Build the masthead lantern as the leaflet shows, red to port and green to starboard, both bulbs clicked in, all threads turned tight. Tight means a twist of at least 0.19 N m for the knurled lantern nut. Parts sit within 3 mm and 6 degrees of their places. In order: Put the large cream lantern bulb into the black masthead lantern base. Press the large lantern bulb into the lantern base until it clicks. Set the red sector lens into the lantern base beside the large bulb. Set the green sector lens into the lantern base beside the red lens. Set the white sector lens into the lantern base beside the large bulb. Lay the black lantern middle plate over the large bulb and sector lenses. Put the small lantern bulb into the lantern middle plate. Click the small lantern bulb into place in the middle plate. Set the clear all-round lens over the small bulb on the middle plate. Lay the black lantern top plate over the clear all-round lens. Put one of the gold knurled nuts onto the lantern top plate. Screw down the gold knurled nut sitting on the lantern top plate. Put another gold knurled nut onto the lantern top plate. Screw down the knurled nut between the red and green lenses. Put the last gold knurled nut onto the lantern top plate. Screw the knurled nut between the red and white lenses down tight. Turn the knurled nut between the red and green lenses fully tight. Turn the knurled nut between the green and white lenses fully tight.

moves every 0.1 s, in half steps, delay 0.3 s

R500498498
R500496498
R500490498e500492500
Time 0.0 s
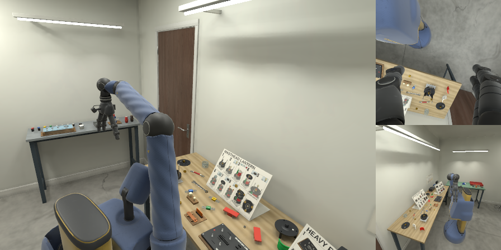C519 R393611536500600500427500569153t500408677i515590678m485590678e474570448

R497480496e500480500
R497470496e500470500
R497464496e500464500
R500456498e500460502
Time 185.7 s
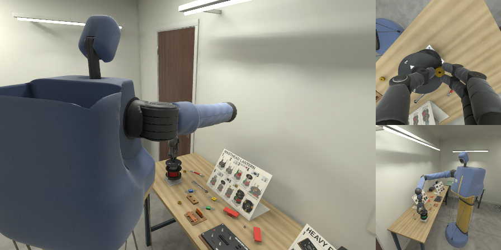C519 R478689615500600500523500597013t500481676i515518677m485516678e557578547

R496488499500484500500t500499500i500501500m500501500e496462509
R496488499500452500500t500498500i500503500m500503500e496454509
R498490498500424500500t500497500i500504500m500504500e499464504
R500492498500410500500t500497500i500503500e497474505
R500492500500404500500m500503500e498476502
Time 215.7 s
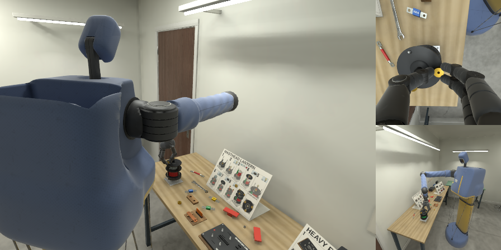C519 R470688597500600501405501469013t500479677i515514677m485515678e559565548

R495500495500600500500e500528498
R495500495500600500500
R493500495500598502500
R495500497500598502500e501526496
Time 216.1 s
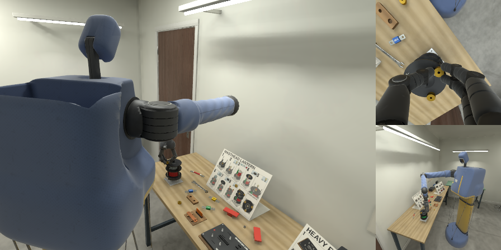C519 R470688597501600501408500539013t500480676i515515677m485516678e559570547

R495500497500598502500
R495500497500598500500
R495500497500598500500e501524496
R496500499500576500500
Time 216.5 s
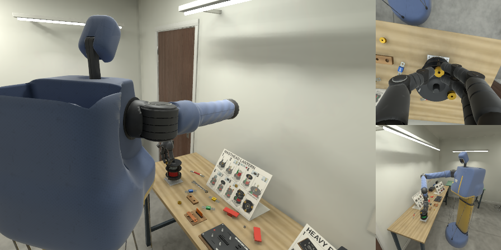C519 R470688596501600501456500590013t500480676i515515677m485516678e560575546

R496500499500536500500
R496498499e502494500
R496494499e502480502
R496492499e502480502
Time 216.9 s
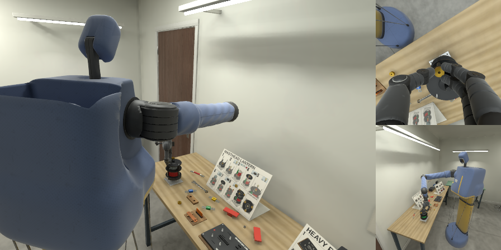C519 R470688596501600500505500600013t500481676i515515677m485517678e559578546

R496494499500500500500t500508497i500493497m500492497
hold
hold
R497494496t500506498i500496498m500494498e506492497
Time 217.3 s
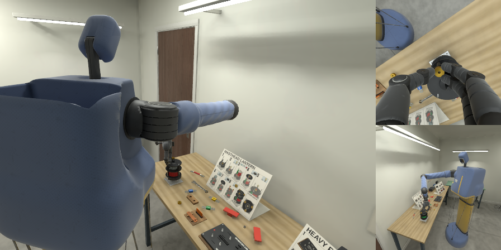C519 R470688596501600500506500600013t500481676i515515678m485517678e559575546

R497494496502494502500t500502500i500499500m500498500e504478499
R497492496502468500500t500499500i500501500m500501500e501460504
R497492496500438500500t500498500i500502500m500502500e499462504
R500492498500420498500t500496499i500503499m500503499e500474502
R500492498500410498500t500495500i500505500m500505500e498476502
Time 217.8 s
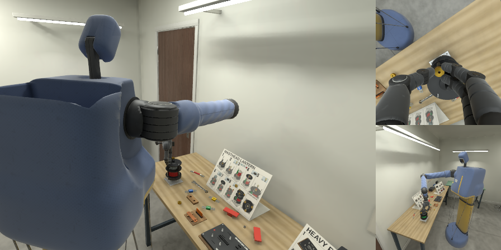C519 R470688596500600501502499600015t500480677i515516678m485517679e559570547

R500492498500404498500t500497500m500505500e498476502
R498492500498400500500i500504501
R498496500498398498500
R498496500500398498500e493472507
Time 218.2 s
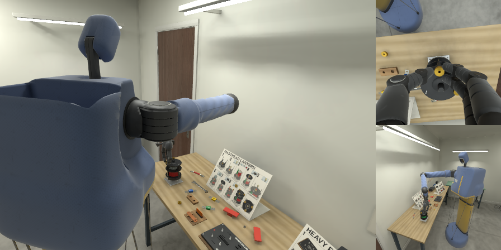C519 R470686596500600501446499584023t500476676i515520677m485521678e559564548

R498498498500398498500
R498496500500400500500e494474503
R498498500500404500500
R500498498500406498500e489476506
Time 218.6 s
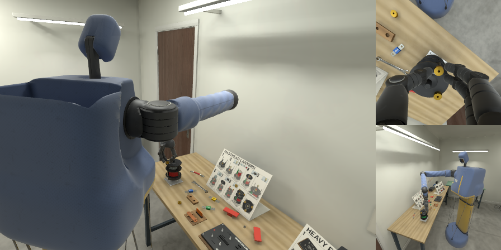C519 R470686596500600500404500526026t500475676i515523678m485524679e557558549

R496496499500408498500e496490503
R496496499500404498500
R496498499500400500500
R496494501500400500500e489472506
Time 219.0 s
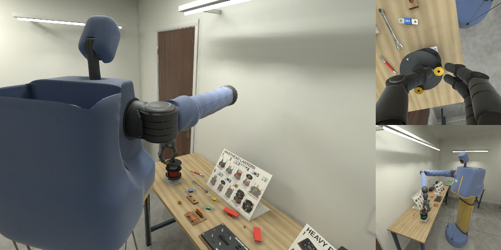C519 R470686597500600500409500459026t500475676i515523678m485524679e555553550

R496498499500398498500
R496498499500398498500
R497500496500400498500e483474507
R498496498500400500500
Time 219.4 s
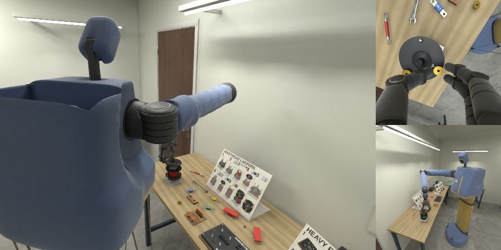C519 R470686597500600500458500409026t500475676i515523678m485524679e553548551

R496496499500396500500
R498496498500394500500e485468505
R495496497500394498500
R495496497500394498500
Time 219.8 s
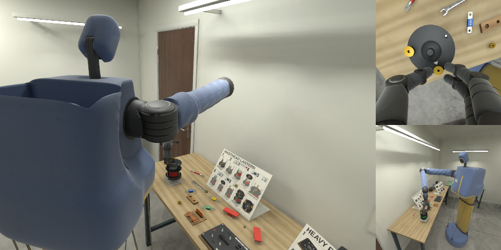C519 R470686597500600500529500404026t500475676i515523678m485524679e550542552

R495500497500394500500e479470506
R498502498500394500500
R497504496500394500500t500504500i500496500m500495500
R497504496500396500500t500505500i500495500m500494500e471474509
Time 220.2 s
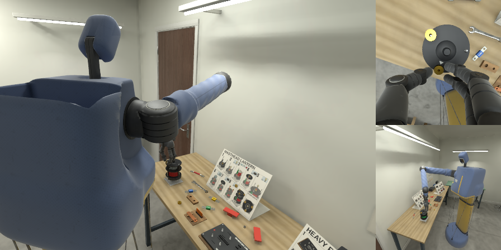C519 R469686597501600500587499451026t500475676i515523678m485524679e545535554

R500506498500396498500t500505500i500495500m500494500
R498506498500424498500t500505500i500495500m500494499
R498504498500466500500t500499500i500495500m500494500e506510499
Rt500501500i500499500m500499500
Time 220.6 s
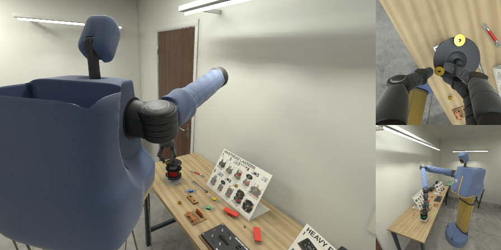C519 R470687596500600500597500525018t500479676i515520678m485520679e539528556

Rt500505498i500496498m500497498e514520497
R497498496500528500500t500509496i500494497m500495497e526534495
R496498499500566500500t500511496i500493497m500493497
R498498498500592500500
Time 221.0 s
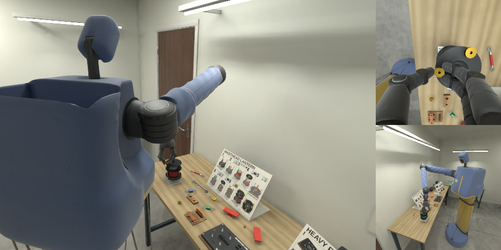C519 R470688597500600500588500548016t500479677i515518679m485517679e540529555

R498498498500602500500
R498498498500604500500
R498496498502606502500e525538491
R498498498502606502500
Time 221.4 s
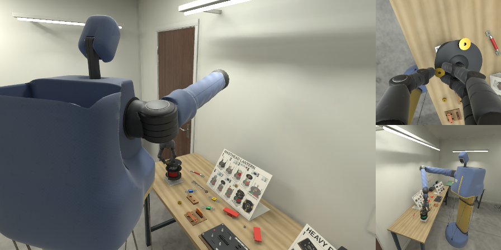C519 R469688597500600500600500502013t500481676i515517678m485516678e546538554

R499498496500606500500
R499498496500604500500
R499496496500602500500e517536493
R499498496500602500500
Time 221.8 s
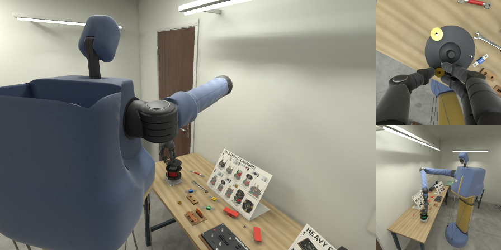C519 R469688597500600501574501432013t500481676i515517678m485516678e550545552

R497498496500602500500e511532496
R497496496500602502500
R497498496500600502500
R499498494500598500500e504516497
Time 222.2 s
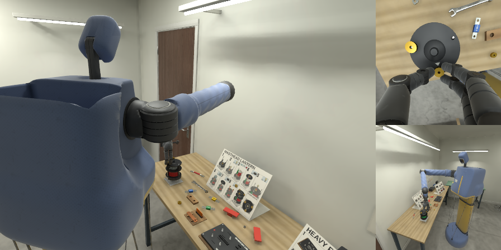C519 R470688597500600500509500400013t500480677i515516678m485515678e553552551

R497496494500596500500
R497496494500592500500
R497498494500594500500
R497498494500598500500
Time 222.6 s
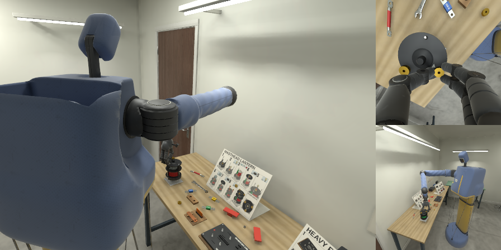C519 R470688597500600501441501419013t500480677i515516678m485515678e555556550

R497496494500600502500e506520497
R497498494500602502500
R495498495500602500500
R495496495500602500500e505530495
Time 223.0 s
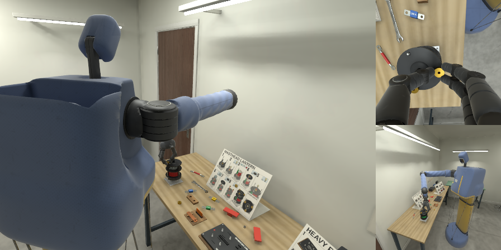C519 R470688597500600500403501475013t500481676i515516678m485515678e557562549

R495496495500600502500
R495498495500600502500e507528493
R495498497500602500500
R493496497500602500500e500524498
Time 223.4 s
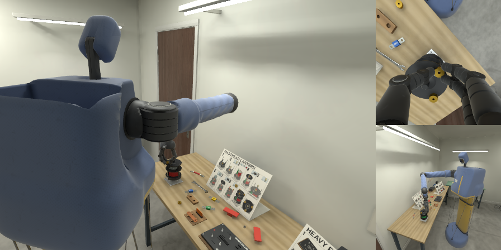C519 R470688597501600500411500546013t500481676i515516678m485516678e559567547

R493496497500602500500
R495496497502600502500
R496496499502572500500
R496496499500534500500
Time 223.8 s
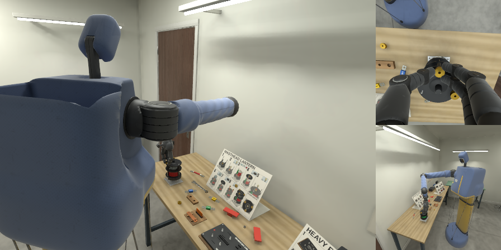C519 R470688596500600500464500593013t500481676i515517678m485516678e559572546

Re500498500
hold
R498496498
Rt500509497i500494498m500494498
